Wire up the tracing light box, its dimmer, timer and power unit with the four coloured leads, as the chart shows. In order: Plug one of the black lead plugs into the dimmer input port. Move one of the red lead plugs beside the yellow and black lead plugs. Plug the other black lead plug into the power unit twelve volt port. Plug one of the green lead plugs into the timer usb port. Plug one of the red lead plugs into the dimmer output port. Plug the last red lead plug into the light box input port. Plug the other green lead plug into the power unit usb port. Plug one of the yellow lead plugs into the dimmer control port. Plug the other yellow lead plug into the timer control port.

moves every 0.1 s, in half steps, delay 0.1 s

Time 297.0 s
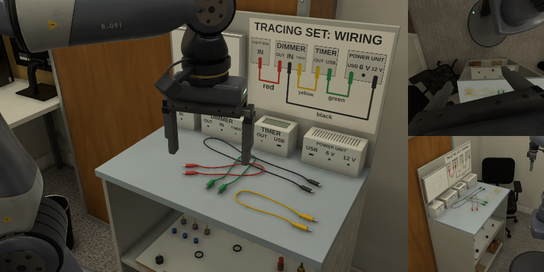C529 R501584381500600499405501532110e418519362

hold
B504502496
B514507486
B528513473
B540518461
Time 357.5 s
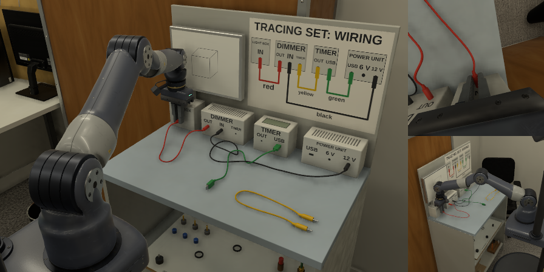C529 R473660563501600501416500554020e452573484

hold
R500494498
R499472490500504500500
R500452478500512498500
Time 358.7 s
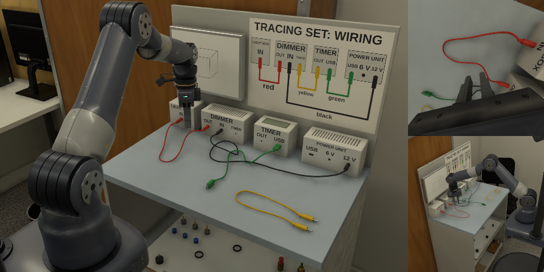C529 R485648527499599488515512598019e458547464

R535498400489600505500
R536502402491600507500
R536508402493602509500
R536510402493600511500
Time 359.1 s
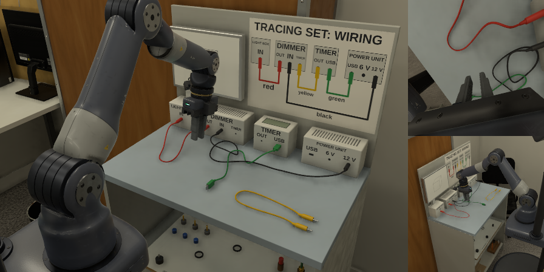C529 R493648506484598487578520560019e465541453

R536512406495600513500
R538514407497600512500
R537514414499592510500
R534512422501584510500
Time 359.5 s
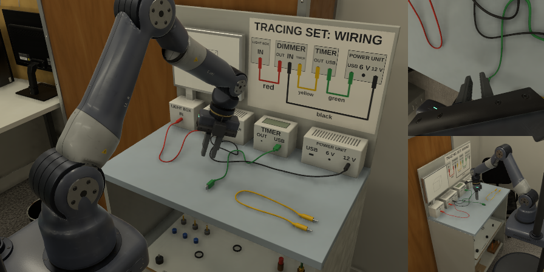C529 R501651485471596503595530490019e473537440

R524508443503562506500
R516506462502542504500
R508502481500520502500
hold
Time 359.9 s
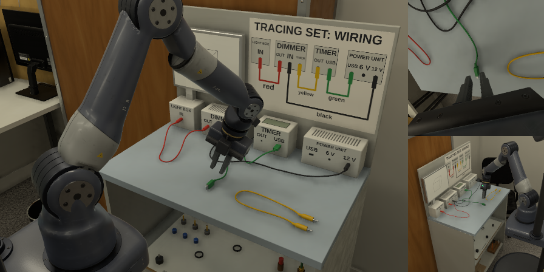C529 R506653474470594517581534453019e475535433

hold
hold
R498500498
hold
R498506498502504504500
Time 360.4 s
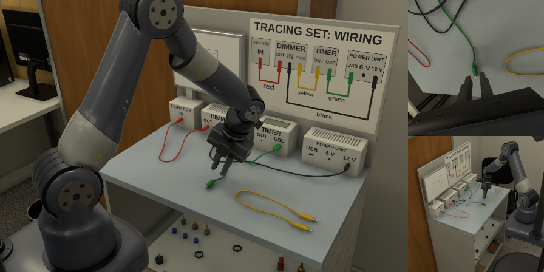C529 R506653474470594517581534453019e475535433

R496516500507508511500
R492528501510512517500
R490534501512514519500
R486536503512512515500
